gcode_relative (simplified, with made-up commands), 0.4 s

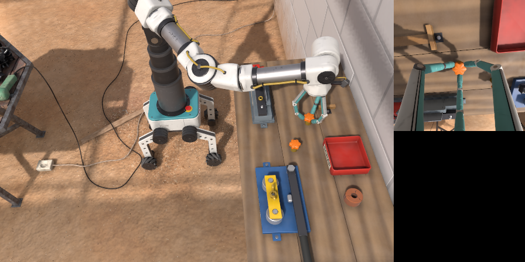R 597 -553 888, 0 -1 -100, -58 -81 0, 29, tips 0 -20 198, 17 10 198, -19 12 199. Base. Camera 294 -1316 1865, -8 60 -80, 99 0 -11

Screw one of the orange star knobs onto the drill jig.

G91 G1 X0.7 Y0.4 Z27.1 A0.0 B0.0 C0.0 S14.0
